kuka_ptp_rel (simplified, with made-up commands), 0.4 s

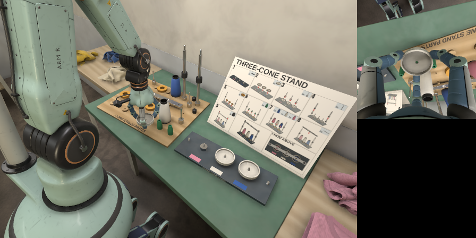R joints -6 0 142 -1 28 -31, 262 30 877, 1 1 -100, 79 62 1, 62, tips 0 -39 146, 34 19 146, -35 20 146. Torso joints 210. Base. Camera -157 -409 1397, 62 42 -66, 55 -84 -1

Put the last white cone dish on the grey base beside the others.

PTP_REL {A1 19.30, A2 1.89, A3 0.66, A4 8.22, A5 -2.27, A6 -33.40}
GRIP(47.9)
